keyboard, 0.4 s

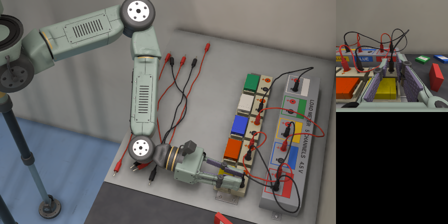R 161 1024 637, 95 8 -30, -30 0 -95, 22. Base. Camera 1084, -1 77 64, 100 1 0

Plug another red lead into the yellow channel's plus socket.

> a32 r45 w23 i2 e10 j3
